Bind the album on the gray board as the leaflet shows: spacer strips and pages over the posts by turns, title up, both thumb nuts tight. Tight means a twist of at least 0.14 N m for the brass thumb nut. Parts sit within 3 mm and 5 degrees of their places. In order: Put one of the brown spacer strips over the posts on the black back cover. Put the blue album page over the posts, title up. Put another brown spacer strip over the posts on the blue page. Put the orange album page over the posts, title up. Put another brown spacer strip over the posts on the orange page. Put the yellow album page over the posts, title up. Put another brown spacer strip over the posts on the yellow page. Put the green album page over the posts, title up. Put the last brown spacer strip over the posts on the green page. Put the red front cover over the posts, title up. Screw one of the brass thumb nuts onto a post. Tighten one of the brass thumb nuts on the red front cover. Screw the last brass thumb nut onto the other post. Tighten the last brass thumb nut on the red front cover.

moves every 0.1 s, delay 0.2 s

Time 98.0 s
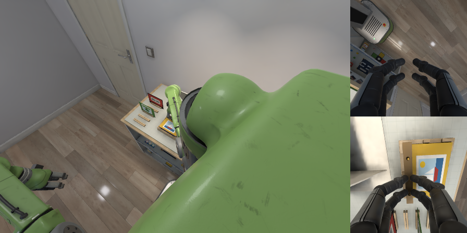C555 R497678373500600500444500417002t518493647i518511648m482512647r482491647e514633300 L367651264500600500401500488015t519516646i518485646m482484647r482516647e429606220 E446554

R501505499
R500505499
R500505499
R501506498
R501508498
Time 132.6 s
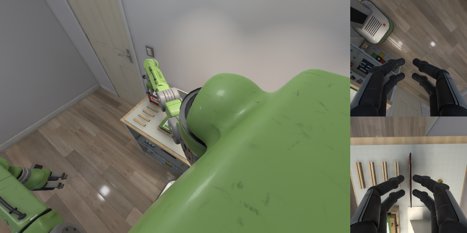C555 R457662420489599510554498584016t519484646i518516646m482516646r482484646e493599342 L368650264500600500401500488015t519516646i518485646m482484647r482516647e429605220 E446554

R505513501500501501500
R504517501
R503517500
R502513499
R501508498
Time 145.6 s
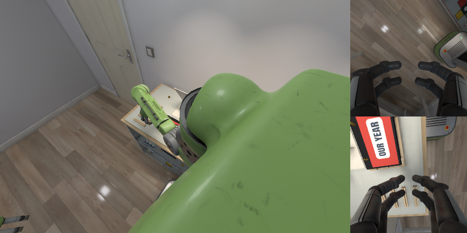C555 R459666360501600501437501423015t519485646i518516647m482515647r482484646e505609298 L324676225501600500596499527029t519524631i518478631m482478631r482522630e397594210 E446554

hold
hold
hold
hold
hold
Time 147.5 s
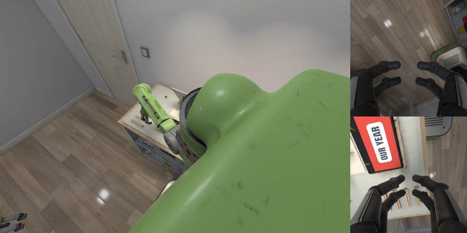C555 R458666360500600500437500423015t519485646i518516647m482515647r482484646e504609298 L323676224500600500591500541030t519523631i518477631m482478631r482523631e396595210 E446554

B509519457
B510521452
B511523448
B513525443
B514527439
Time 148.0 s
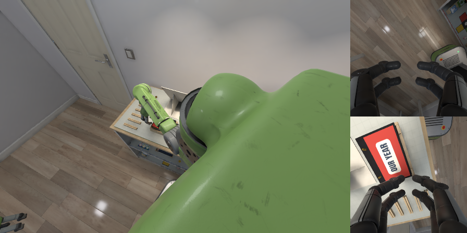C555 R458666360500600500437500423015t519485646i518516647m482515647r482484646e504609298 L323676224500600500591500541030t519523631i518477631m482478631r482523631e396595210 E446554

B515529435
B515530431
B516531427
B517533424
B518534422
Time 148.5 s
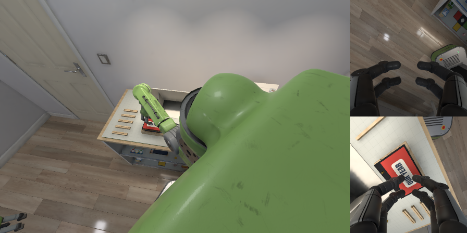C555 R459666361500600500437500423015t519485646i518516647m482515647r482484646e504609299 L323677224500600500591500541030t519523631i518477631m482478631r482523631e396594210 E446554

B519535419
B519536417
B519538415
B520538414
B521538413
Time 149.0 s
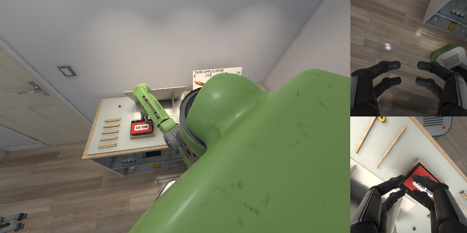C555 R458666360500600500437500423015t519485646i518516647m482515647r482484646e504609299 L323677224500600500591500541030t519523631i518477631m482478631r482523631e396594210 E446554

B521538412
B520538411
B520539411
B521539412
B521538412
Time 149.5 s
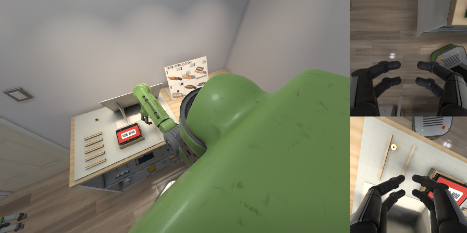C555 R459666360500600500437500423015t519485646i518516647m482515647r482484646e504609299 L323677224500600500591500541030t519523631i518477631m482478631r482523631e396594210 E446554

B520537413
B519537415
B519537417
B519536418
B518534421
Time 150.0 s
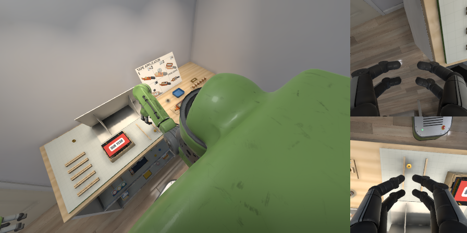C555 R459666360500600500437500423015t519485646i518516647m482515647r482484646e504609299 L323677224500600500591500541030t519523631i518477631m482478631r482523631e396594210 E446554

B517533424
B517532427
B516531430
B515529434
B514527438
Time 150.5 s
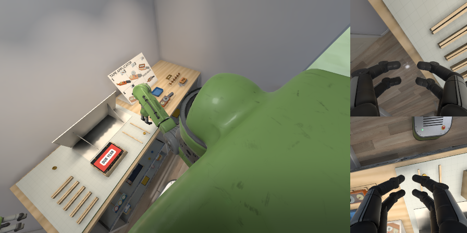C555 R459666360500600500437500423015t519485646i518516647m482515647r482484646e504609299 L323677224500600500591500541030t519523631i518477631m482478631r482523631e397594210 E446554

B513526441
B511524446
B510521451
B510519456
B509518461
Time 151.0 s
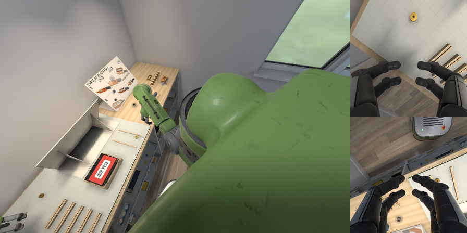C555 R459666360500600500437500423015t519485646i518516647m482515647r482484646e505609299 L323677224500600500591500541030t519523631i518477631m482478631r482523631e397594210 E446554

B507516466
B506513471
B505510477
B504508482
B502505488
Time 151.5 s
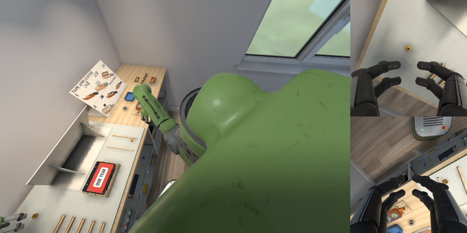C555 R459666360500600500437500423015t519485646i518516647m482515647r482484646e505609299 L323677224500600500591500541030t519523631i518477631m482478631r482523631e397595210 E446554

B501503493
hold
hold
hold
hold
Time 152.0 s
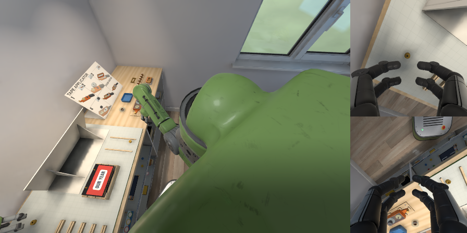C555 R459666360500600500437500423015t519485646i518516647m482515647r482484646e504609298 L323677224500600500591500541030t519523631i518477631m482478631r482523631e397595210 E446554

E501500
E515500
E541500
E575500
E607500
E633500
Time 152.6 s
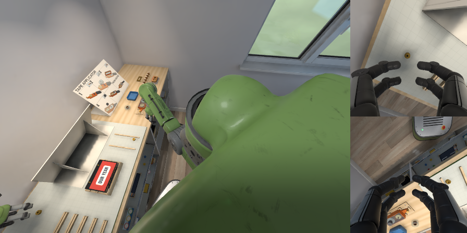C555 R476666365500600500427500432015t519485646i518516647m482515647r482484646e514609297 L324677248500600500596500529030t519523631i518477631m482478631r482523631e395595224 E453554

E648500
E652500
E645500
E626500
E597500
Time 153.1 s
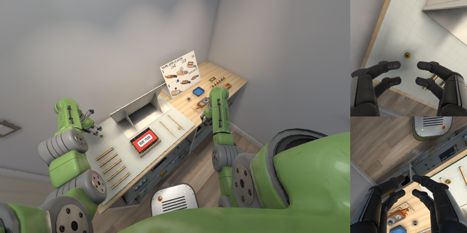C555 R574666345500600500400500500015t519485646i518516647m482515647r482484646e555609270 L383677363500600500590500456030t519523631i518477631m482478631r482523631e418594297 E496554

E561500
hold
hold
hold
hold
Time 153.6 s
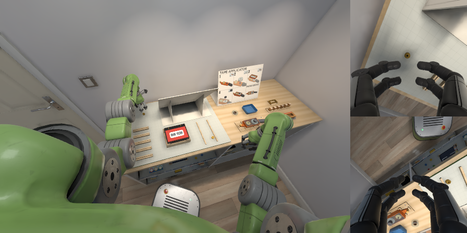C555 R609666313500600500406500534015t519485646i518516647m482515647r482484646e566609249 L435677395500600500570500428030t519523631i518477631m482478631r482523631e446594321 E516554

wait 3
R500503499e501504501 L500503498e500504502
R500511499e501511501 L500510498e500511502
R500519499e501519501 L500519498e500518502
R500524499e501522501 L500523499e500522502
R500525499e501523501 L500524499e500523502
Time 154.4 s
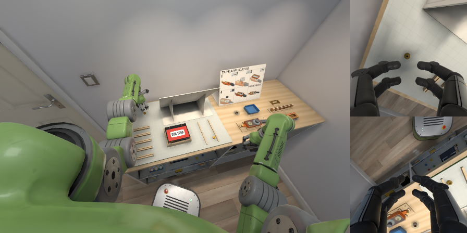C555 R609667313500600500406500534015t519485646i518516647m482515647r482484646e566610249 L435677396500600500569500428030t519523631i518477631m482478631r482523631e446595322 E516554

R500522499e501522501 L500521499e500522502
R500515498e501519501 L500515499e500519501
R500506498e501511501
hold
hold
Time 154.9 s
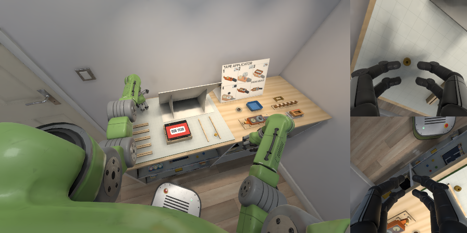C555 R609666313500600500406500534015t519485646i518516647m482515647r482484646e566609249 L435677396500600500569500428030t519523631i518477631m482478631r482523631e446595321 E516554

hold
L501500498
L501500498500499500500
L500499498500492500500e500505499
L499499497500483500500
L499500495500475500500
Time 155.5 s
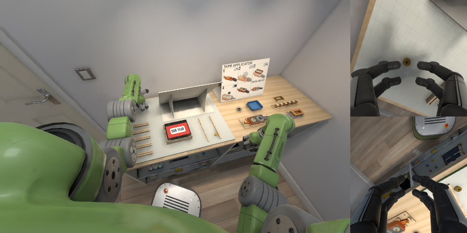C555 R609666313500600500406500534015t519485646i518516647m482515647r482484646e566610249 L435677395500600500570500429030t519523631i518477631m482478631r482523631e446595321 E516554

L499499495501470500500
L499500495500473500500
L499500496500480500500
L500500498500489500500
hold
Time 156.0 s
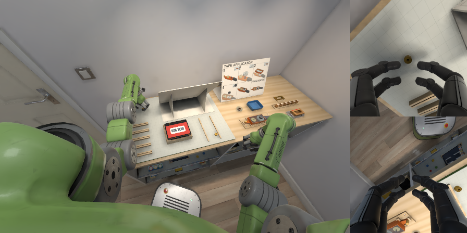C555 R609665313500600500406500534015t519485646i518516647m482515647r482484646e566609249 L435676394500600500594500467030t519523631i518477631m482478631r482523631e446595320 E516554

hold
hold
Re501499501 L500506497e500510499
L500513497
L500518497
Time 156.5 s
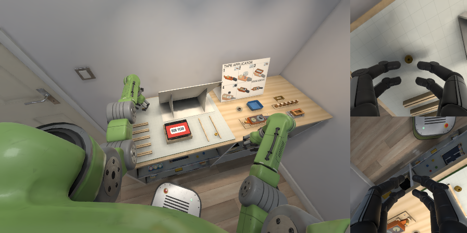C555 R609665313500600500406500534015t519485646i518516647m482515647r482484646e566609249 L435676394500600500596500473030t519523631i518477631m482478631r482523631e446597319 E516554

L500517499
L500514498
L500508499
hold
L500501498
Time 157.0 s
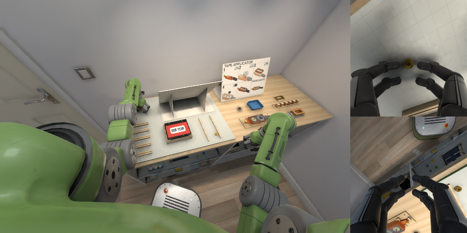C555 R609665313500600500406500534015t519485646i518516647m482515647r482484646e566608249 L435684393500600500596500473030t519523631i518477631m482478631r482523631e446600320 E516554

hold
Lt500497500i500503500m500503500r500497500
Lt500495500i500505500m500505500r500495500
Lt500495500i500505500m500505500
Li500505500m500505500r500495500
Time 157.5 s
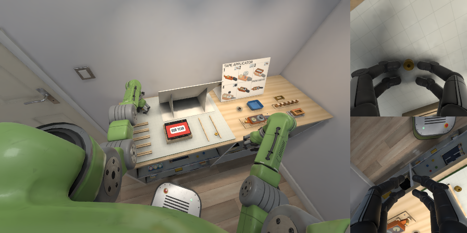C555 R609664313500600500406500534015t519485646i518516647m482515647r482484646e566608249 L434685393500600500596500473027t519522631i518478631m482479631r482521631e446600320 E516554

Lt500497500i500505500m500505500r500495500
Li500505500m500504500r500495500
Lt500497500i500501500m500503500
Lt500500499i500503498m500502499r500498499
Lt500498497i500506496m500505497r500496497
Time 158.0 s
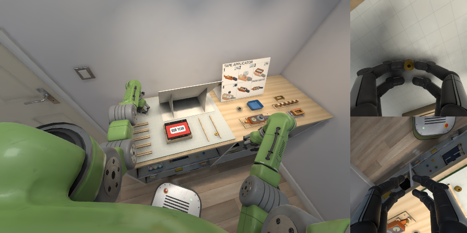C555 R609665313500600500406500534015t519485646i518516647m482515647r482484646e566608249 L434685393500600500596500473016t519517631i518484631m482486631r482514631e446600320 E516554

Lt500496496i500510494m500508495r500493495
Lt500495497i500508496
L500498499t500493498i500509497m500506498r500494498
hold
Li500510496
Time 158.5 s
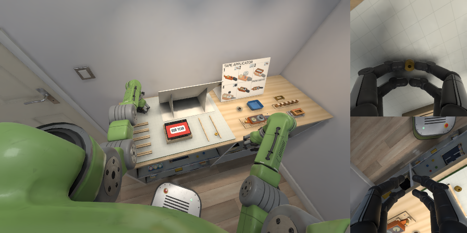C555 R609665313500600500406500534015t519485646i518516647m482515647r482484646e566608249 L434685393500600500596500473014t519516629i518486629m482493626r482507626e446600320 E516554

Li500510496r500498500
Lt500497499i500507497m500499501r500501501
L500495498i500505498m500498502r500502502
L502491496t500498499i500504498m500497502r500503502e501503495
L509487486500499498500m500497501e504513482
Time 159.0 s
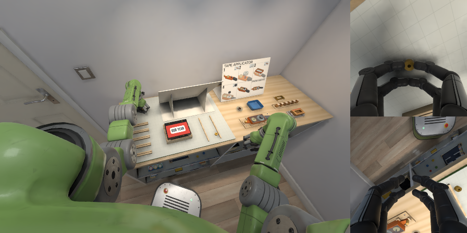C555 R609665313500600500406500534015t519485646i518516647m482515647r482484646e566608249 L434685393500600500596500473014t519516631i518486631m482493628r482507628e446600320 E516554

Re501500501 L517484473501497495500t500498499i500503499r500502501e506520468
L522482462501496495500t500499499m500498501r500502501
L524482455500497496500
L526483454499497496500i500503499
Re501501501 L528483455498497497500t500498499e511503459
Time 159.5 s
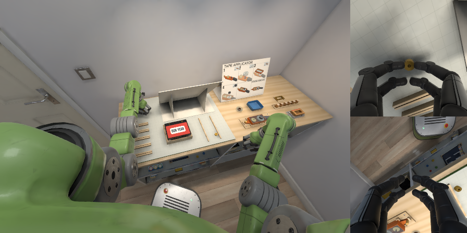C555 R609665313500600499406500534015t519485646i518516647m482515647r482484646e566609249 L442678381505600502597496476015t519517631i518485631m482490630r482510630e450608301 E516554

L530484458498497498500t500497499i500505498m500501499r500499499e511509461
L532485461t500496499i500505497m500502499r500498499e511511464
Re500501501 L535485464498498499500i500506497m500503499r500497499e510511469
L539484467498497500500
L543486472498497501500m500501500
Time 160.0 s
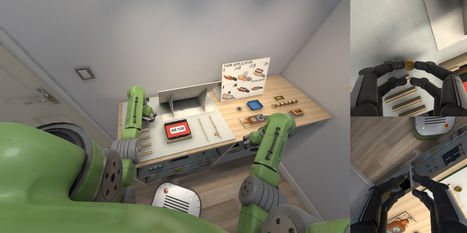C555 R609664313500600500406500534015t519485646i518516647m482515647r482484646e566609250 L457669360508600502598493481014t519516631i518486631m482490629r482510629e456611280 E516554

L545488477498498502500i500505498m500499500r500501500
L545492483498498503500t500497499i500504499
L544495488499497503500m500498501r500502501
L536500491499497503500t500498499
L526503492499497503500i500504498
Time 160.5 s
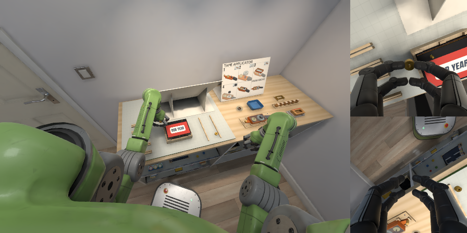C555 R609664313500600500406500534015t519485646i518516647m482515647r482484646e566608250 L480662348504600501599497485015t519516631i518485631m482491629r482509629e461609273 E516554

L514503495r500501500
Li500503498m500499500
Lr500501500
hold
hold
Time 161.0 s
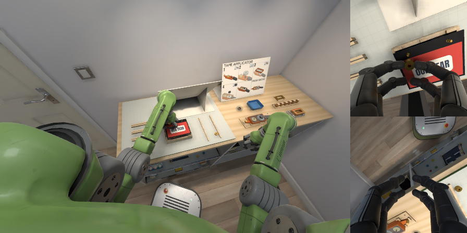C555 R609664313500600500406500534015t519485646i518516647m482515647r482484646e565608250 L489663346500600500599500489015t519517631i518485631m482490630r482510630e462609274 E516554

Li500504498
Lt500497499i500505498m500501500r500499500
L499500500
hold
hold
L499499499
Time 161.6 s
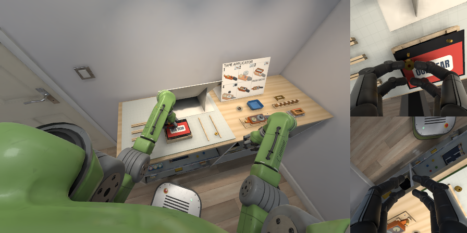C555 R609664313500600500406500534015t519485646i518516647m482515647r482484646e566608250 L489663346500600500599500489015t519516631i518486631m482490630r482510630e463609274 E516554

Li500504498
L499500500t500498499i500503499m500499501r500501501
L499501502
Re500499501 L499501504500500501500m500499500e502506506
Re500498501 L500502505r500501500e502507507
L500502505
L499502504
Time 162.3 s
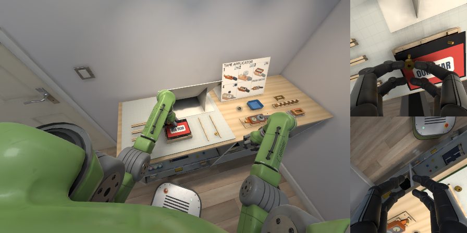C555 R609663313500600500406500534015t519485646i518516647m482515647r482484646e566607250 L489663348499600500599501489015t519516632i518485632m482489630r482511630e463610276 E516554

L499502502
L500502500
L500503499r500499500
L500504499
L499504499
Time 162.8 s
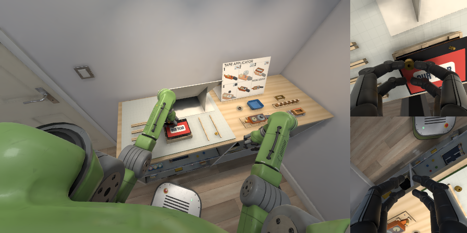C555 R609663313500600500406500534015t519485646i518516647m482515647r482484646e566607249 L489665349499600500599501489015t519516632i518485632m482489630r482511630e464610277 E516554

L499505499
hold
hold
hold
L497500500500518500500m500501500
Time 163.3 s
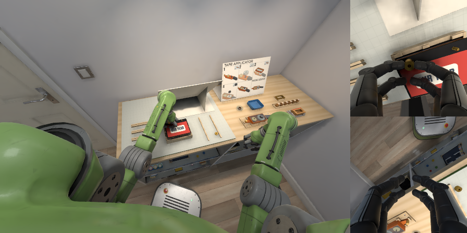C555 R609663313500600500406500534015t519485646i518516647m482515647r482484646e565607250 L489667349499600500599501489015t519516631i518485632m482489630r482510630e463611277 E516554

L495499501500538500500
L493499503500551500500
L493499505499557500500i501504498
L494499506499559500500i501504498
L495500507500560500500i501504498m500499500
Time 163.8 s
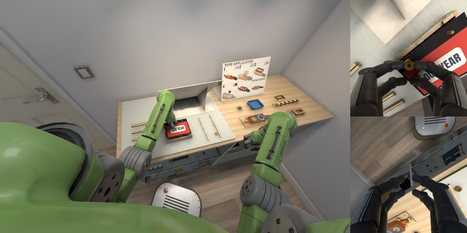C555 R609663313500600500406500534015t519485646i518516647m482515647r482484646e566607250 L487667350499600500578501437015t519516631i518485632m482490630r482510630e463614278 E516554

L497500508500560500500r500501500
L499499508500560500500
L501499508500560500500i500503499
L502500508500560500500
L504499507500560500500i501504499r500499500
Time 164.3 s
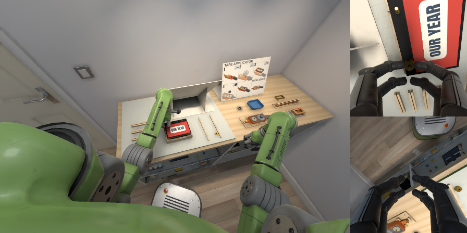C555 R609663313500600500406500534015t519485646i518516647m482515647r482484646e566607249 L486667355499600500480500402015t519516631i518485631m482489630r482511630e464618282 E516554

L506499505500560500500i501504498
L507500503500560500500m500501500
L508500502500560500500
L508499500500560500500
L508499498500560500500i501503499
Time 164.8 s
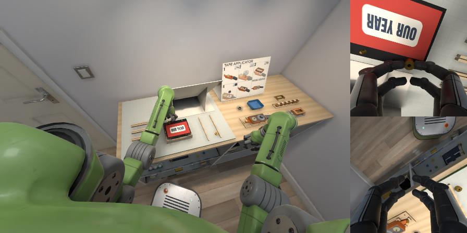C555 R609663313500600500406500534015t519485646i518516647m482515647r482484646e565607249 L489667358499600500404500474015t519516631i518485631m482490630r482510630e466621286 E516554

L508500496500561500500i501503499m500499500r500501500
L507500494499561500500
L505500493499560500500
L504500492500560500500
L502499491500560500500
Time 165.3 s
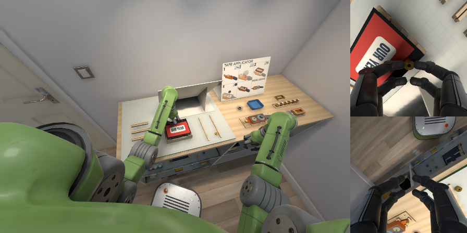C555 R609663313500600500406500534015t519485646i518516647m482515647r482484646e565607249 L493667357499600500433500574015t519516631i518485632m482489630r482511630e467625287 E516554

L500499490500560500500i501504498m500501500e499502494
Re501502501 L498500490500560500500r500499500e498498493
L497500491500560500500e497499494
L495500492499560500500i501504498e497503494
Re500499501 L494499493499557500500i500503499e498506497
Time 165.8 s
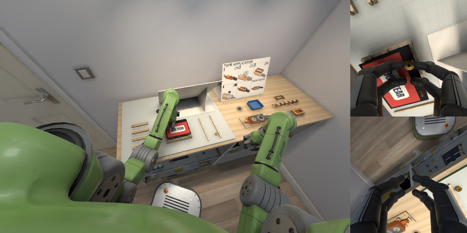C555 R609664313500600500406500534015t519485646i518516647m482515647r482484646e565608249 L494668352499600500536500593015t519516631i518485631m482490630r482511630e467628283 E516554

L496499496500536500500t500499500i500501500
L498500498500514500500t500501500i500499500m500499500r500501500
Lt500502500i500499500m500498500r500502500
Lt500503500i500498500m500497500r500503500
Lt500503500i500498500m500497500r500504500
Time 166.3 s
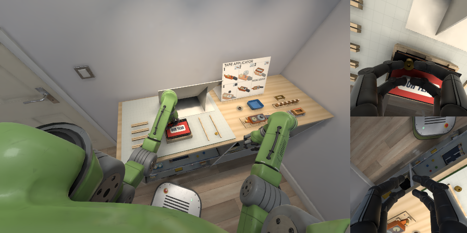C555 R609663313500600500406500534015t519485646i518516647m482515647r482484646e566607250 L492667350499600500585500552017t519517631i518484632m482490630r482511630e466629281 E516554

Lt500505499i500495499m500492500r500508500
Lt500503499m500491500r500509500
hold
hold
hold
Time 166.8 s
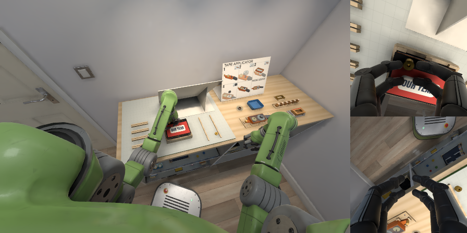C555 R609663313500600500406500534015t519485646i518516647m482515647r482484646e565607249 L492667350499600500585501552027t519522631i518479631m482481630r482519630e466629281 E516554

hold
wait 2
L502497502500482499500
L504496504500463499500
L504496505500450500500
L504498506500445500500
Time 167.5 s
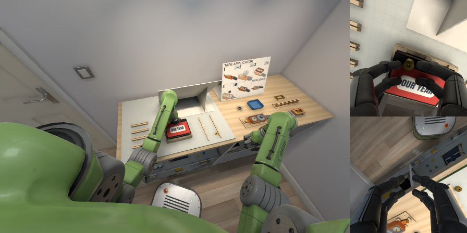C555 R609663313500600500406500534015t519485646i518516647m482515647r482484646e566607250 L493667351500600500575500566027t519522630i518478631m482479630r482522630e466627282 E516554

L502498508500442500500
L500498508500441500500
L498499508501441500500
L497500507501441500500e500492504
L495499507500441500500e500494506
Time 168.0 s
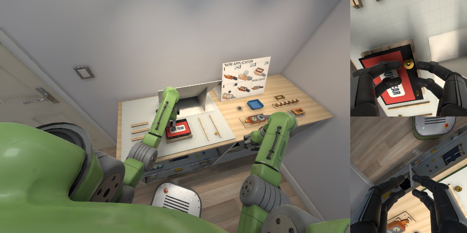C555 R609663313500600500406500534015t519485646i518516647m482515647r482484646e565607249 L494666355500600499482501598027t519522630i518478631m482479630r482522630e467620285 E516554

L493498506500441500500
L491500504500441500500
L491500502500441500500
L491499500500442500500
L491499498500442500500
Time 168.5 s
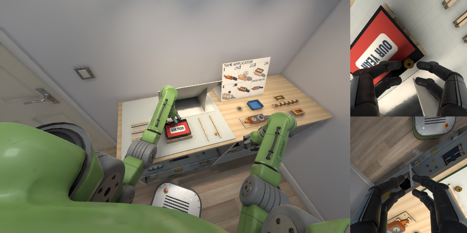C555 R609664313500600500406500534015t519485646i518516647m482515647r482484646e565608249 L491667358500600499405500530027t519522630i518478631m482479630r482522630e466616286 E516554

L491499496500441500500
L492499495500441500500
L493499494500441501500
L494499492500441501500e497497493
Re500500501 L495499491500441500500e497505492
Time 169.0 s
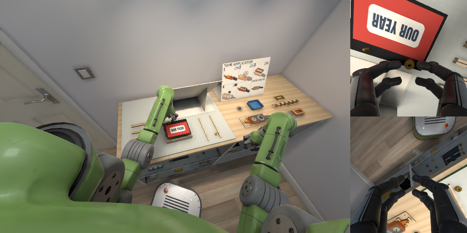C555 R609664313500600500406500534015t519485646i518516647m482515647r482484646e566608249 L487667357500600500428500430027t519522630i518478631m482479630r482522630e464611283 E516554

L497500490500441500500e498505493
L500500490500441500500e499503493
L502499490500441500500
L503499491500442500500
L505499493500442500500
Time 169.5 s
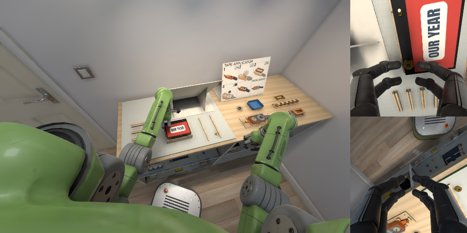C555 R609663313500600500406500534015t519485646i518516647m482515647r482484646e566607249 L486666352500600500528500404027t519522630i518478631m482479630r482522630e463611279 E516554

L507500494500441500500
L507501495500441500500t500496500i500503499m500502500r500497500
L508502497500441500500t500493500i500505499m500504500r500495500
L508502498500445500500i500505500m500504501
L505501499500465500500i500505500m500504500r500495500
